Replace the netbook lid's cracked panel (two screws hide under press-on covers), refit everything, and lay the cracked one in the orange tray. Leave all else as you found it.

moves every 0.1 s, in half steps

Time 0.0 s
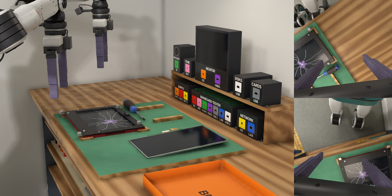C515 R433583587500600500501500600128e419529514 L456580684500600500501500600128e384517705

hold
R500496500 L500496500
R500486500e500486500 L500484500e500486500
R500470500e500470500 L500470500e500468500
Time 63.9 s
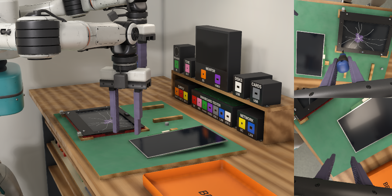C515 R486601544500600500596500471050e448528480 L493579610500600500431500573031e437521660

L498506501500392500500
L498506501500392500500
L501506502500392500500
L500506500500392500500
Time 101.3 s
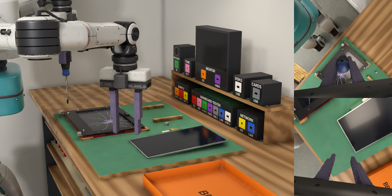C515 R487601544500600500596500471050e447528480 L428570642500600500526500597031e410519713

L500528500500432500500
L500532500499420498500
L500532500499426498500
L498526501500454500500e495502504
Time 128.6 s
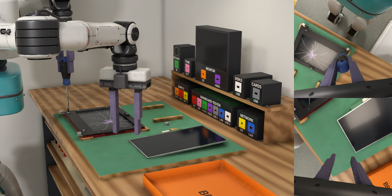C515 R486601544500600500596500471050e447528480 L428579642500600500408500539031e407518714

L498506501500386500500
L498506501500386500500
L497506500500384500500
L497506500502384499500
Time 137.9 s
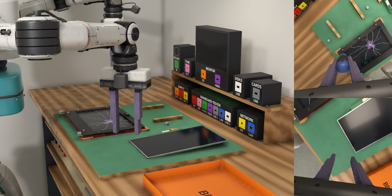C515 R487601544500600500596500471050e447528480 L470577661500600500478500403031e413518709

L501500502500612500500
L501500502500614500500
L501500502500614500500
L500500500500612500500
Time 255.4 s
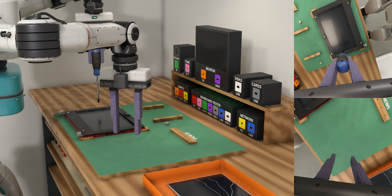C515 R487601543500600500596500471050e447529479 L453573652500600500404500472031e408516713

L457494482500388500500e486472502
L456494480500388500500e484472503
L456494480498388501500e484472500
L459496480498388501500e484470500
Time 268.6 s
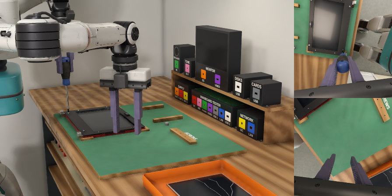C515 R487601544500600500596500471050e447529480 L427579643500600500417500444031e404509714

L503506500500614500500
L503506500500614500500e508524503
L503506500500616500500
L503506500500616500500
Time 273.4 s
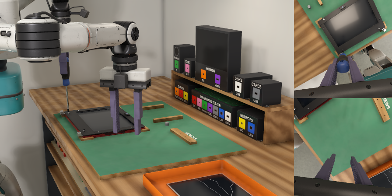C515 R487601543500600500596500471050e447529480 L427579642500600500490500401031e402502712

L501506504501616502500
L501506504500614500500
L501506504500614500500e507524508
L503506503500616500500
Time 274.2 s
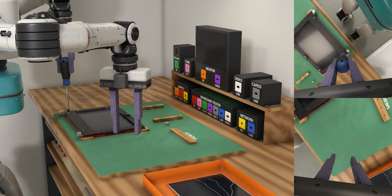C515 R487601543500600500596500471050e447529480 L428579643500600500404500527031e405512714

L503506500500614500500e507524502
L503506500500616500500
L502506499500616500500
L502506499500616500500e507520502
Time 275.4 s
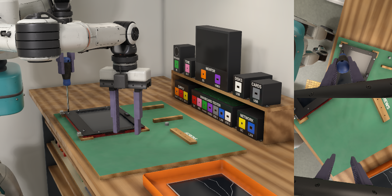C515 R487601543500600500596500471050e447529480 L428579642500600500567500574031e409522713

L498496501
L498488501500494500500
L500488500500452500500
L501494502500408500500
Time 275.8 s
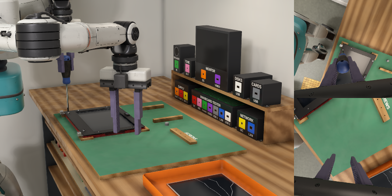C515 R487601544500600500596500471050e447529480 L428578642500600500555500584031e409521713

L503500503500392500500e490478504
L500500503500388500500
L498498501500388500500
L500500503499388498500e487480503
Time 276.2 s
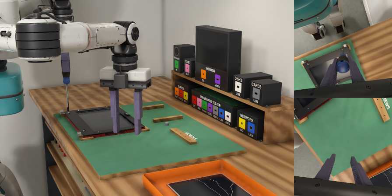C515 R487601544500600500596500471050e447529480 L428577642500600501473499596031e407516714

L500500503499386498500
L498500501498386501500
L497500500498388501500e489476499
L497500500500388500500
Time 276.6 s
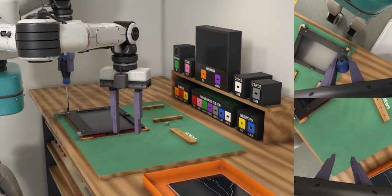C515 R487601544500600500596500471050e447529480 L428578643499600500409500542031e405512714

L497500500502388499500
L497500500500388500500e489476496
L497500500500386500500
L499498498500386500500
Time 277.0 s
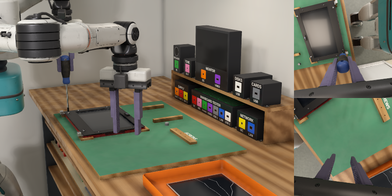C515 R487601543500600500596500471050e447529480 L428578643500600500410500457031e403506713

L499500498500388500500e492474494
L499500498500388500500
L499500498500388500500
L500500497502388499500e491470489
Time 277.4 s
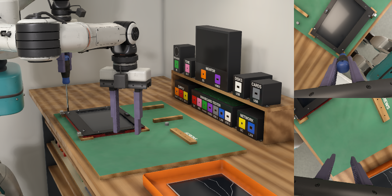C515 R487601543500600500596500471050e447529480 L427578642500600500474500403031e401501712

L500500497502386499500
L500500497500386500500
L502500499500388500500e489470488
L502500499500396500500
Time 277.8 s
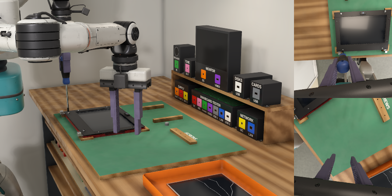C515 R487601544500600500596500471050e447529480 L427578642500600500557500418031e399494709

L500506497500436500500
L500514500500486500500
L498512501500544500500
L498506501500590500500
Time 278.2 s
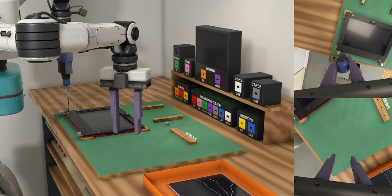C515 R487601543500600500596500471050e447529480 L427579642500600500568500426031e399494709

L498506504500610500500e508528512
L500506503501616502500
L500506503500616500500
L501506504500616500500e508530512
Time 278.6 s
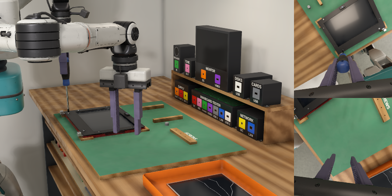C515 R487601543500600500596500471050e447529480 L427579642500600500500500400031e401500711

L501506504500616500500
L501506504500614500500
L503506503500614500500e508526506
L503506503500616500500
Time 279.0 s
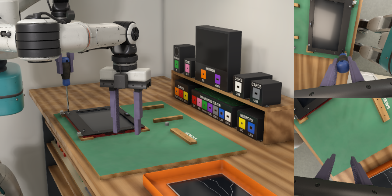C515 R487601543500600500596500471050e447529480 L427579642500600500417500444031e402505713

L501506502500616500500
L503506500500614500500e510526505
L503506500500614500500
L503506500500616500500
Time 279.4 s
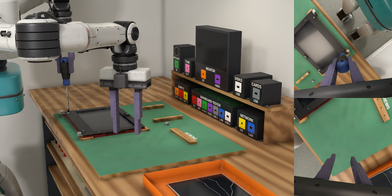C515 R487601543500600500596500471050e447529480 L428579643500600500404500527031e404511714

L503506500500616500500e507522502
L503506500500614500500
L502506499500614500500
L502506499500616500500e508522501
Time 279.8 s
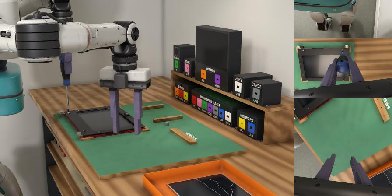C515 R487601543500600500596500471050e447529480 L428579642501600500458500591031e406516714

L502506499501616502500
L500506497501616502500
L500506497500616500500e507522502
L499506498498606501500
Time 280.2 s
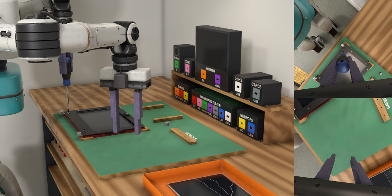C515 R487601543500600500596500471050e447529480 L428579642500600501533499594031e408519714

L500506500498566501500
L500506500500524500500
L500506500500506500500
hold
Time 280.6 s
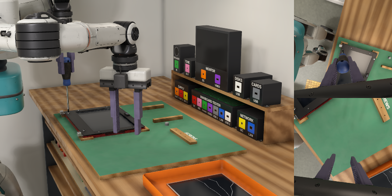C515 R487601543500600500596500471050e447529480 L428579642500600500567500574031e409521714

hold
L498496501
L498488501500494500500
L500488500500456500500
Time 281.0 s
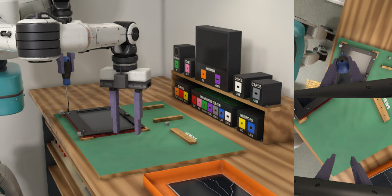C515 R487601544500600500596500471050e447529480 L428578642500600500566500575031e409521714

L501494502500416500500e491478502
L501500502500400500500
L500500503500396500500
L500500503498396501500e489480502
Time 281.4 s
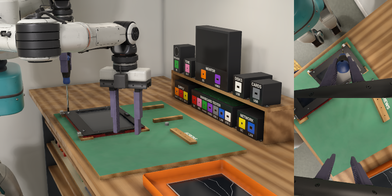C515 R487601544500600500596500471050e447529480 L428578642500600501501499600031e407516714

L500500503498396501500
L498500501500396500500
L498500501502396499500
L498500501500396500500e489476499
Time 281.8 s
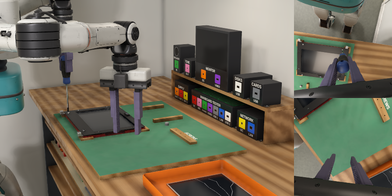C515 R487601544500600500596500471050e447529480 L428578643500600500429500570031e405512714

L497500500499396498500
L497500500499396498500
L497500500500396500500e492478497
L499500498500396500500
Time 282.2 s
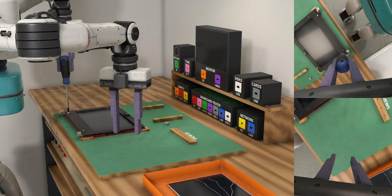C515 R487601544500600500596500471050e447529480 L428578643500600500400500497031e403507714

L499498498500396500500
L499500498500396500500e490476495
L500502500500402500500
L499508498500440500500
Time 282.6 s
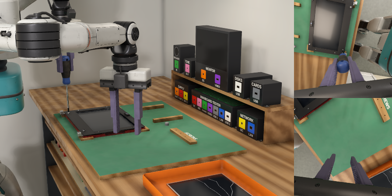C515 R487601543500600500596500471050e447529480 L427578642500600500431500427031e401502712

L500514500500488500500
L501510502500546500500
L501506502500592500500e505520506
L501506502500610500500
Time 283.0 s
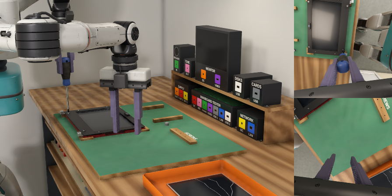C515 R487601543500600500596500471050e447529480 L427579642500600500414500448031e402504713

L501506502500614500500
L501506502500614500500e508524506
L503506500498614501500
L503506500500614500500
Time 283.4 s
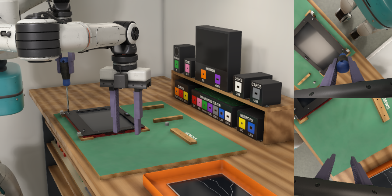C515 R487601543500600500596500471050e447529480 L428579643500600500405500531031e404510714

L503506500500614500500e508524503
L502506499500616500500
L502506499500616500500
L502506499500614500500e507522502
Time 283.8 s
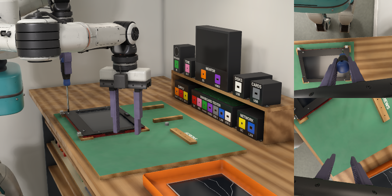C515 R487601543500600500596500471050e447529480 L428579642500600500462500593031e406515714

L502506499498614501500
L500506497500614500500
L497506497500616500500e509520498
L499506498500616500500
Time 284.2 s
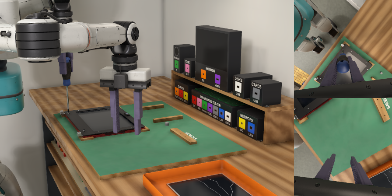C515 R487601543500600500596500471050e447529480 L428579642500600500545499589031e408518714

L499506498498608501500
L499506498500568500500
L499506498500526500500
L500506500
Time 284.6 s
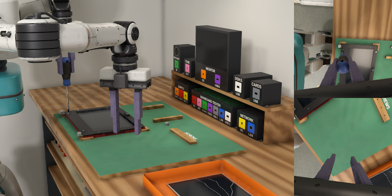C515 R487601543500600500596500471050e447529480 L428579642501600500583499556031e409521714

hold
L498504501498502501500
L498496501500492500500e496490501
L500486500500482500500
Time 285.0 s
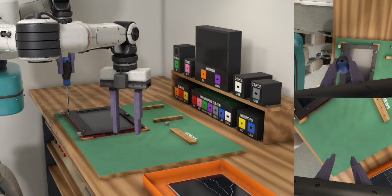C515 R487601544500600500596500471050e447529480 L428579642500600500581500558031e409521714

L500476500500486500500
L500476497500486500500
L508484482500450500500
L515492466500408500500e523468472
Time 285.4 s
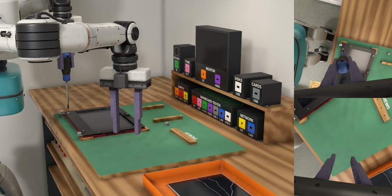C515 R487601544500600500596500471050e447529480 L429575640500600500566500576031e410517712

L517496459500390500500e525460465
L517496459500386500500e524464466
L518496460497386500500e519466464
L518496460497386500500e515464463
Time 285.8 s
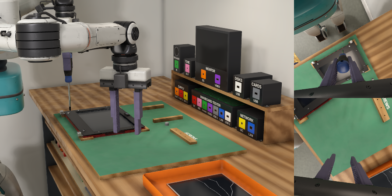C515 R487601544500600500596500471050e447529480 L433574631500600500485500599031e415509704

L517494459500386500500e515462460
L517494459500384500500e514462458
L517496459499384498500e510462460
L517496459499386498500e507462457
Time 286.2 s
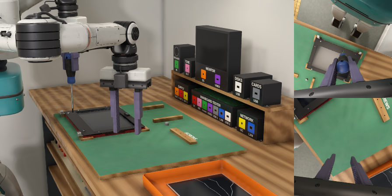C515 R487601544500600500596500471050e447529480 L436573622500600500414499551031e418500694

L517496459499386498500e506462455
L517494459500386500500e503462452
L518494460500386500500e499460450
L518496460499386498500
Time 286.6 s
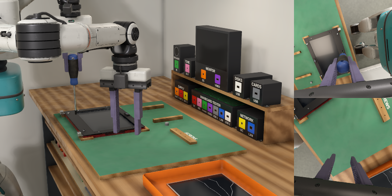C515 R487601543500600500596500471050e447529480 L440572612499600500406499467031e419491683

L517496459500386497500
L517496459502386499500
L517494459500386500500
L518494460499386498500e484462439
